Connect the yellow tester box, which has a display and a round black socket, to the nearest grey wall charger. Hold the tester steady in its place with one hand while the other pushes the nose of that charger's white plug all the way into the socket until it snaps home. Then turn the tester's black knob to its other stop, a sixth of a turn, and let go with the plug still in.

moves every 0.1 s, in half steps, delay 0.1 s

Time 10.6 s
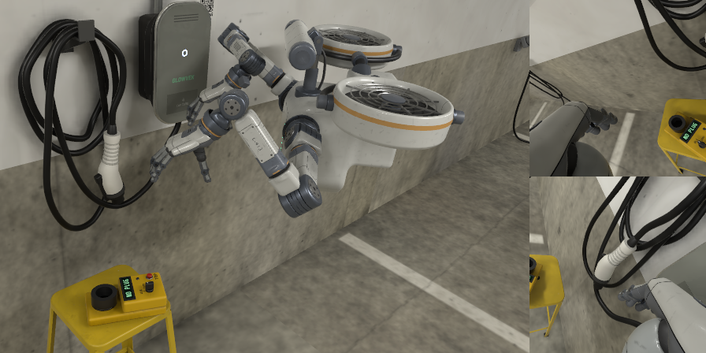C528 R479654608500600500400500496096t515488623i521606624m504606625r487607622l472604602e487605676 L471648515500600501600500504096t515512623i521394624m504394625r487393622l472396602e541648506

hold
R500502500 L500502500
R500510500e500510500 L500510500e500510500
R500522500e500522500 L500522500e500520500
R500532500e500532500 L500530500e502530499
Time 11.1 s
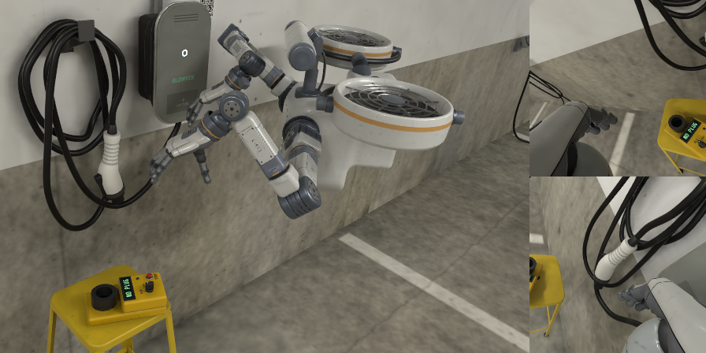C528 R479655608500600500400500496096t515488623i521606624m504606625r487607622l472604602e487606676 L471650515500600501600500504096t515512623i521394624m504394625r487393622l472396602e541649506

R500538500e500538500 L500538500e500538500
R500546500e498544501 L500548500e496550502
R500552500e497546499 L500552500e494558501
R500550500e497544499 L500548500e494554501
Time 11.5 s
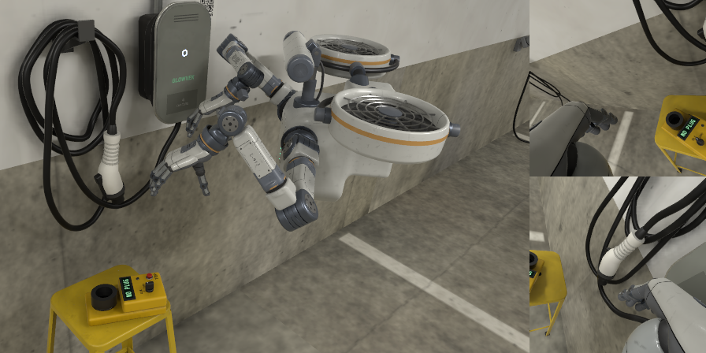C528 R479665608500600500400500496096t515488623i521606624m504606625r487607622l472604602e487614676 L471659515500600501600500504096t515512623i521394624m504394625r487393622l472396602e540658507

R500540500e500540500 L500540500e500540500
R500536500e500538500 L500538500e502536499
R500536500e500538500 L500538500e502536499
R500540500e500540500 L500540500e500542500
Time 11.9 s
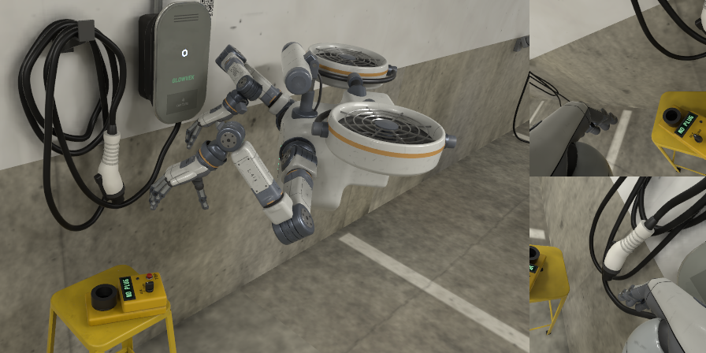C528 R479674608500600500400500496096t515488623i521606624m504606625r487607622l472604602e486623675 L471668515500600501600500504096t515512623i521394624m504394625r487393622l472396602e540668507

R500538500e502540499 L500538500e500538500
R500540500e500540500 L500540500e500540500
R500540500e500540500 L502540499e500540500
R500542500e500540500 L500542500e500542500
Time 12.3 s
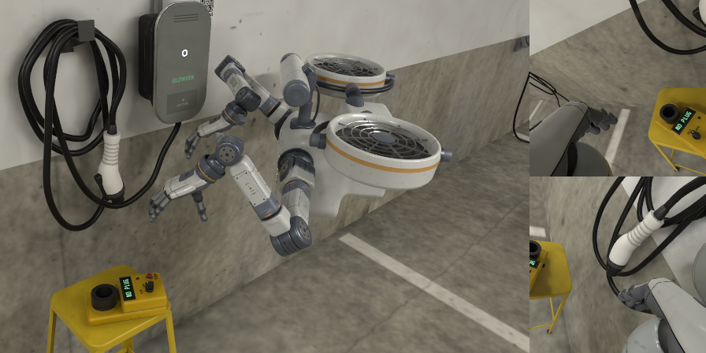C528 R479683608500600500400500496096t515488623i521606624m504606625r487607622l472604602e486632675 L471677515500600501600500504096t515512623i521394624m504394625r487393622l472396602e540676507

R500540500e500540500 L500540500e500540500
R500536500e500538500 L500538500e502536499
R500536500e500538500 L500538500e500538500
R500536500e500538500 L500536500e500536500
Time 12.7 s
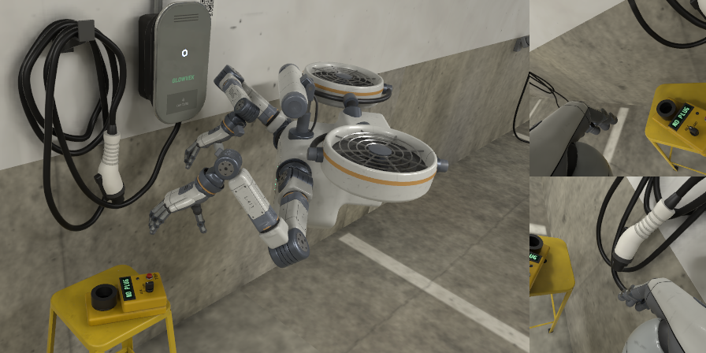C528 R479691608500600500400500496096t515488623i521606624m504606625r487607622l472604602e486641675 L471686515500600501600500504096t515512623i521394624m504394625r487393622l472396602e540685507

R500538500e500538500 L500538500e500536500
R500538500e502538499 L500538500e502536499
R500542500e500540500 L500540500e500542500
R500540500e500540500 L500540500e500540500
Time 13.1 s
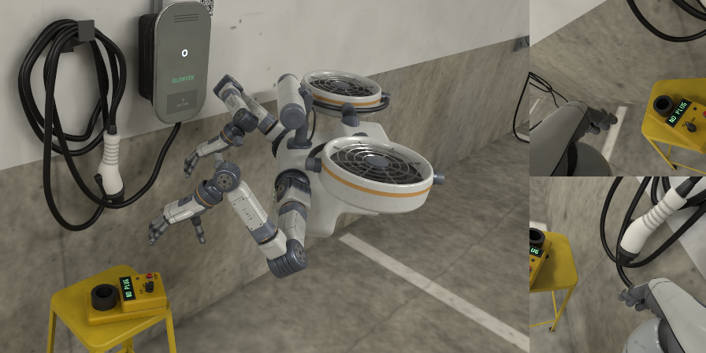C528 R479700608500600500400500496096t515488623i521606624m504606625r487607622l472604602e486649675 L471694515500600501600500504096t515512623i521394624m504394625r487393622l472396602e540693507

R500538500e500538500 L500538500e500538500
R500536500e500538500 L500536500e500536500
R500534500e503536501 L500534500e502532499
R500526500e505534502 L500526500e508518498
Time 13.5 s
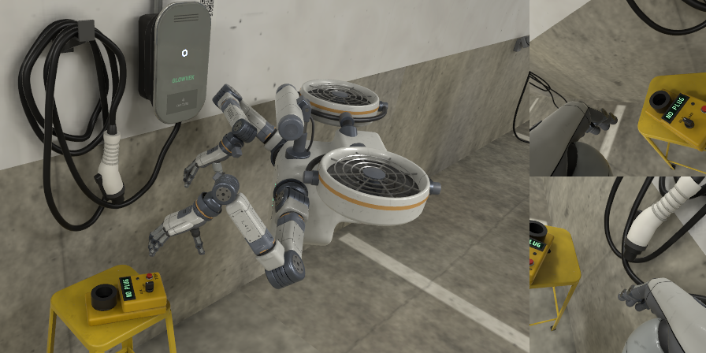C528 R479708608500600500400500496096t515488623i521606624m504606625r487607622l472604602e486657675 L471702515500600501600500504096t515512623i521394624m504394625r487393622l472396602e540702507

R500514500e503522501 L500514500e508510498
R500504500 L500504500e500504500
Le500504500
R500504500
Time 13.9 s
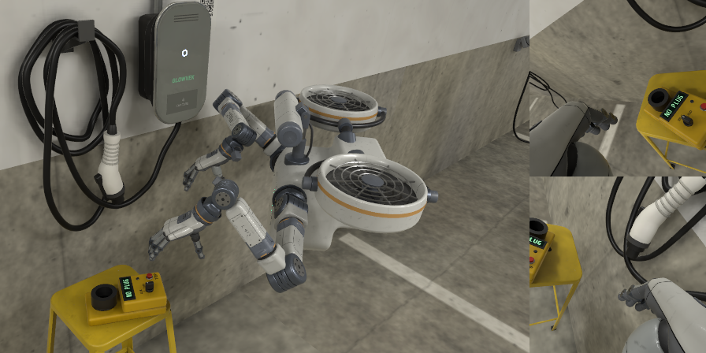C528 R479710608500600500400500497096t515488623i521606624m504606625r487607622l472604602e487662676 L471705515500600501600500504096t515512623i521394624m504394625r487393622l472396602e541704506

hold
hold
R496516497496496497500 L490496512511498503500t500492501i500507501m500508500r500508500l500506503
R491534491491494496500 L477490526524494510500t500489501i500512501m500512500r500512500l500509505
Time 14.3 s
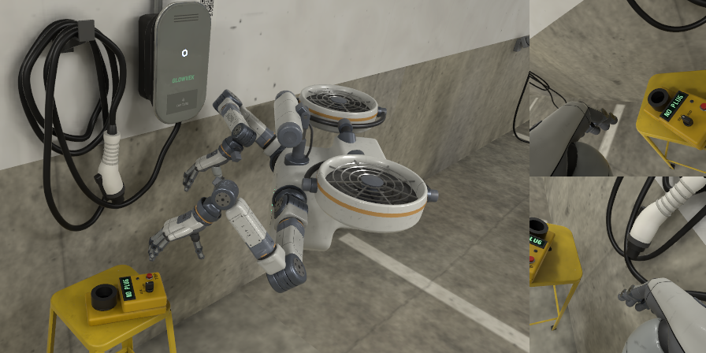C528 R479711608500600500400500496096t515488623i521606624m504606625r487607622l472604602e487662676 L471705516500600502600500504096t515512623i521395624m504394625r487393622l472396602e541704506

R486552487486490494500 L462482543536492517500t500486501i500514501m500512500r500512500
R483564482481486494500 L450478556547490520500t500495501i500501500m500501500r500506500
R481570481481486494500 L447476562550488521500t500480500i500509501m500505500r500506500l501505502
R480570479482488496500 L444478564551486523500t500496500i500502500m500502500r500504500
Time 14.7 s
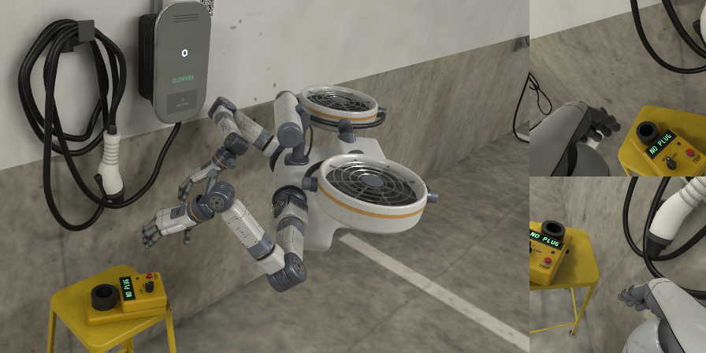C528 R476723604505599489401504487096t515488623i521606624m504606625r487607622l472604602e483671679 L462701527487595529599510512077t515498625i521406626m504405625r488407622l472405607e541704506

R481570476483488498500 L442478570552486525500t501480499i500511500m500507500
R481568476483488498500 L443476571551486523500t500507499i500499499m500503500
R479568477483488498500 L442478574551484523500
R477570478484490500500 L439478580549482524500
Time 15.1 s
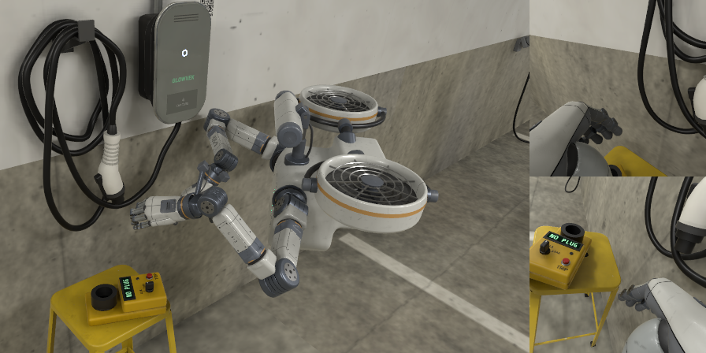C528 R472738599510597477403504477096t515488623i521606624m504606625r487607622l472604602e479683683 L449695543467573560594519528060t515488625i521413626m504411625r488410622l473408608e537709507

R479568477484490500500 L438478583549482524500
R480568475484490500500 L436476588549480524500
R477568474485492501500 L436478593547480525500e416564547
R477568474485492501500 L436478597544480524500e397576571
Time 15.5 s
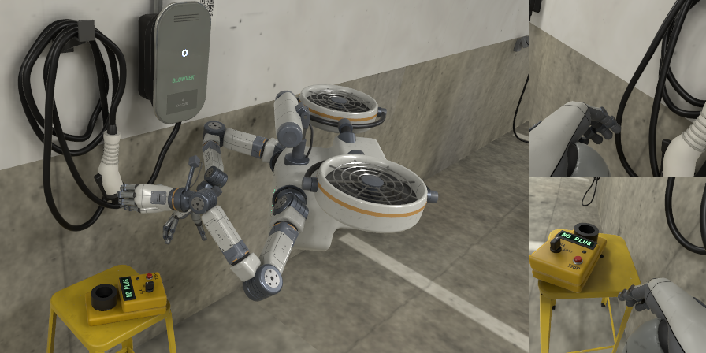C528 R467753593513593467405502469096t515488623i521606624m504606625r487607622l472604602e477697685 L434689563448541575585521548069t515495624i521411625m504411625r488410622l473408608e527718511

R477566474486492503500 L436476597544478522500
R478564476488494502500 L438476596541478521500
R482552480489494501500 L452480580532482517500
R487536484492496502500 L468486558520488512500
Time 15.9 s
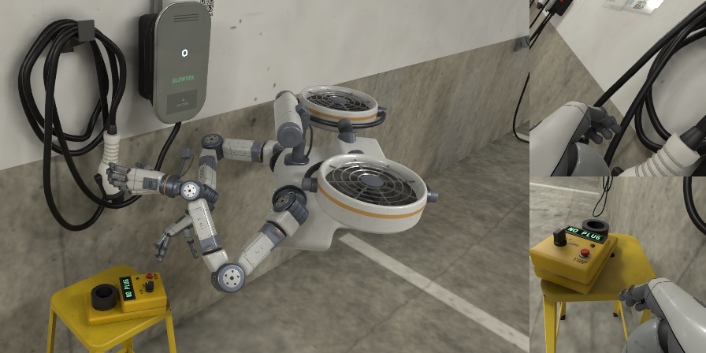C528 R463766587514590458407498464096t515488623i521606624m504606625r487607622l472604602e477709684 L421682584433509574574516565069t515495624i521411625m504411625r488410622l473408608e505733530

R493520490 L482492530510492506500
L493498508
hold
hold
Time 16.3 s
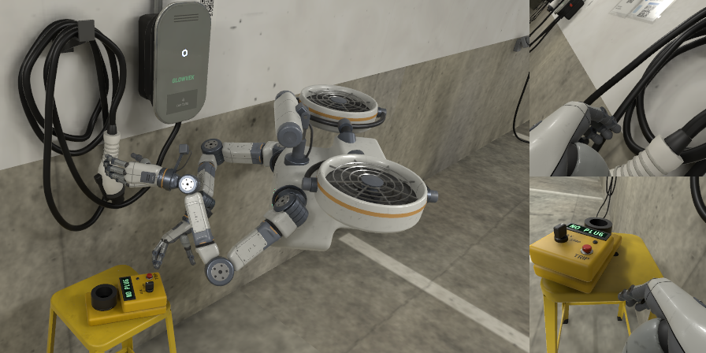C528 R461770585514589456407496463096t515488623i521606624m504606625r487607622l472604602e478714683 L417680589429501571570514570069t515495624i521411625m504411625r488410622l473408608e498737542

L500502500
hold
L494500506501500502500
L485500515
L473500526501500502500t500494500i500505500m500505500r500505500l500506501
L463500538
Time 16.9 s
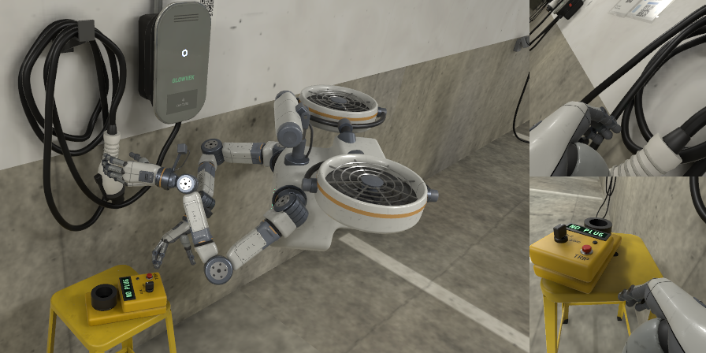C528 R461770585514589456407496463096t515488623i521606624m504606625r487607622l472604602e478714683 L415681591429500571570514570069t515495624i521411625m504411625r488410622l473409608e497737543

L457500543501500502500t500494500i500505500m500505500r500505500l500505500
L456500544t500495500i500505500m500505500r500505500l500504500
L454500545t500496500i500505500m500505500r500505500l500504500
L456500544t500496500i500505500m500505500r500505500l500505500e476482540
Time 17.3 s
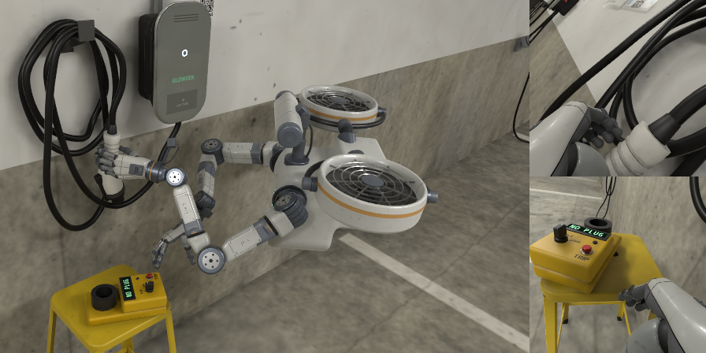C528 R461770585514589456407496463096t515488623i521606624m504606625r487607622l472604602e478714683 L406681601430499571570514570054t515488624i521418625m504418625r488418622l473417609e491736553

L461500541t500496500i500505500m500505500r500505500l500504500e479482534
L469498530t500496500i500505500m500505500r500505500l500504500e485482524
L481500519t500496500i500505500m500505500r500505500l500504500e491486509
Lt500496500i500505500m500505500r500505500l500504500
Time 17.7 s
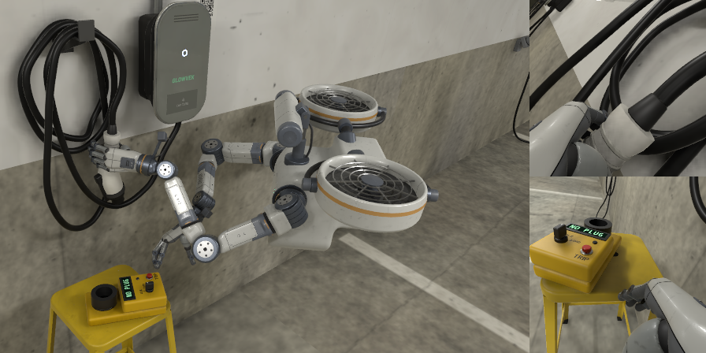C528 R461770585514589456407496463096t515488623i521606624m504606625r487607622l472604602e478714683 L398680609430499571570514570043t515483624i521424625m504424625r488424622l473422609e487732560

Lt500496500i500505500m500505500r500505500l500504500
Lt500496500i500505500m500505500r500505500l500505500
Lt500496500i500505500m500505500r500505500l500505500
Lt500496500i500505500m500505500r500505500l500505500
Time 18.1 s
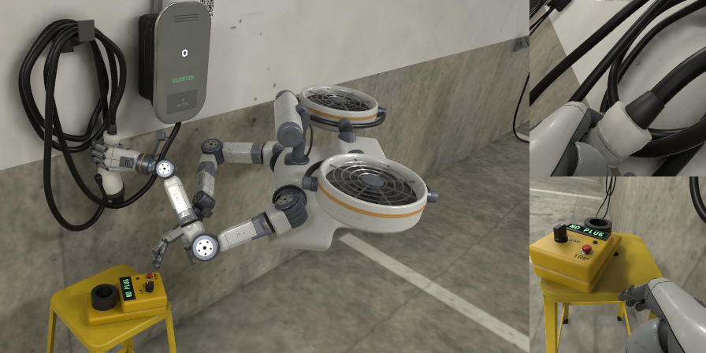C528 R461770585514589456407496463096t515488623i521606624m504606625r487607622l472604602e478714683 L398680609430499571570514570034t515479624i521430625m504430625r488429622l473427609e486731560

Lt500496500i500505500m500505500r500505500l500505500
Lt500496500i500505500m500505500r500505500l500505500
Lt500496500i500506500m500505500r500505500l500505500
Lt500496500i500506500m500505500r500505500l500505500
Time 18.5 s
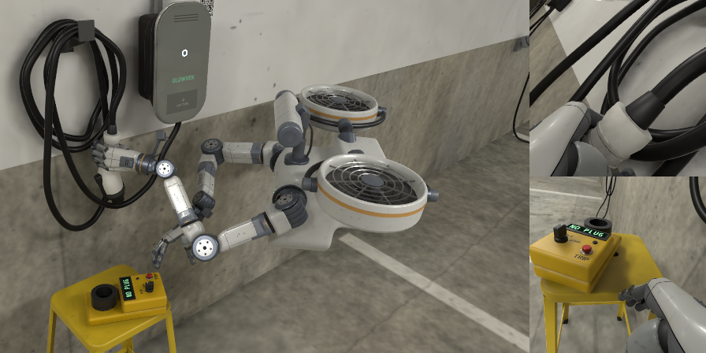C528 R461770585514589456407496463096t515488623i521606624m504606625r487607622l472604602e478714683 L398680609430499571570514570022t515474624i521436626m504437626r488437622l472434609e487731560

Lt500496500i500507500m500506500r500505500l500505500
Rt500497499i500504498m500501499 Lt500496500i500507499m500506499r500505500l500505500
Rt500490495i500512494m500508496r500504498l500502499 Lt499495500i500508499m500506500r500505500l500505500
Rt500482489i500519487m500516490r500512493l499507495 Lt499500500i500507499m500505500r500505500l500500499
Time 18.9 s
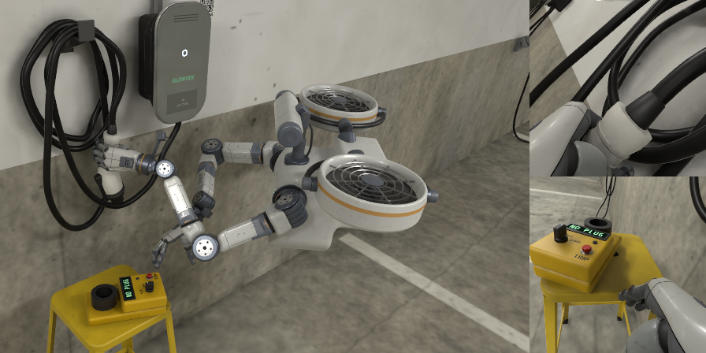C528 R461770585514589456407496463096t515487623i521606624m504606625r487607622l472604602e478714683 L398680609430499571570514570012t516470624i521442626m504443625r488442622l472440609e487731560

Rt501481486i500521485m500517488r500516490l499513490 Lt500501500i500503500m500505500r500505500l500499500
Rt500486489m500515488r500515489l499514488 Li500500499m500505500r500505500
Rt497493493i500507493m500510492l498514486 Lm500505500r500506500
Rt498497497r500508493 Lt500495499i499504499m500500499l501501500
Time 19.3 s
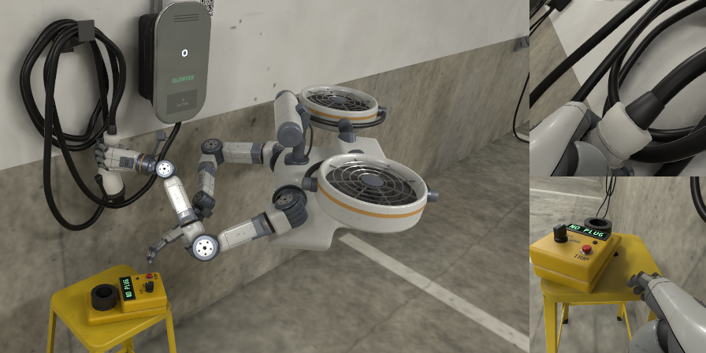C528 R461770585514589456407496463096t515465608i521628609m504627611r487624610l471618591e478714683 L398681609430499571570514570008t515471625i521445626m504450626r488449622l472440609e487731560

Rt500499498 Lt500493499i499505499m500499499
Rl499502497
Rt501500500 Lt502480493i499512495m500504498l500501500
Rl500502498 Lt504465484i499520491m501509496l500502499
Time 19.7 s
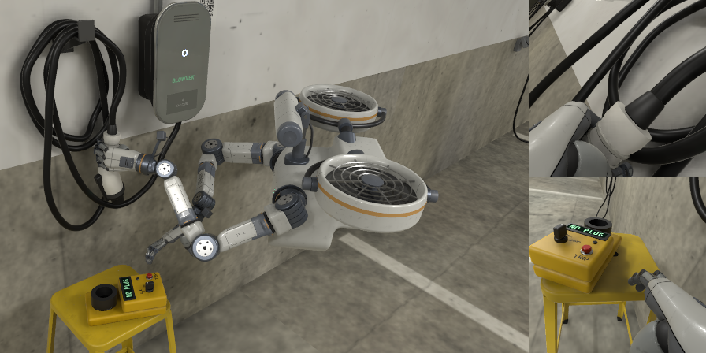C528 R461770585514589456407496463096t515464606i521630607m504631608r487630605l470623586e478714683 L398680609430499571570514570003t515467624i521447625m504450625r488453622l473441609e487731560

L500498500t506460477i498524488m501510494l500503499
L503482496t505465480i499521489
L506460494t505467481
L514428488501500502500t505468482i498522489m501505497
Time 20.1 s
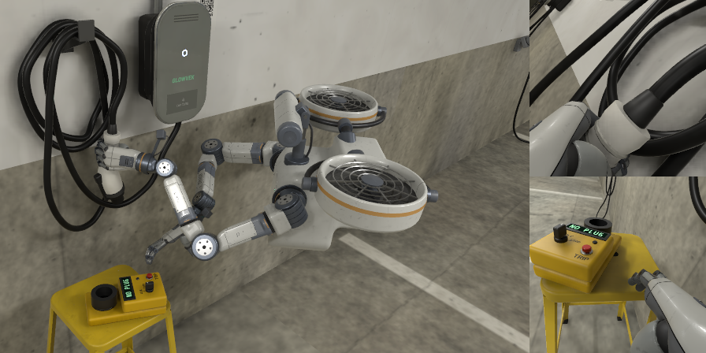C528 R461770585514589456407496463096t515464607i521630607m504631608r487631605l469625583e478714683 L398680609430500571570514570000t516458620i521450624m504456622r488453622l472442609e486730560

L518402483e477440492
L524386476e477428487
L525376471500500504500e480422488
L527378465e486424487
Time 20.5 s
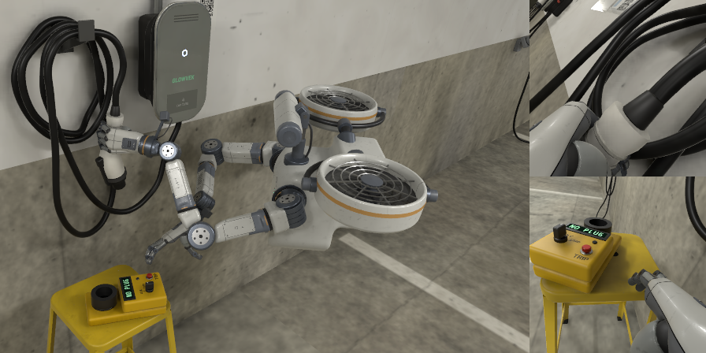C528 R461770585514589456407496463096t515464607i521630607m504631608r487631605l469625583e478714683 L401660605430499571570514570000t515459620i521451624m504458621r488453622l472442609e482720559

L527394465496500502500e492430486
R501500502 L531402456493500504500e499434478
L534410448491502505500
L534428432488502507500
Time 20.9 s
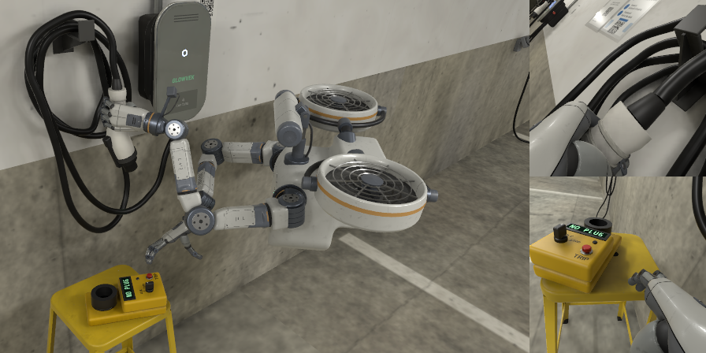C528 R461770585514589456407496463096t515464607i521630607m504631608r487631605l469625583e478714683 L406639597430499571570516569000t516459620i521451624m504458621r488453622l472443608e480705556

L534454419484502508500
L527488411483502511500
L521516407482502512500
L515546417481502510500
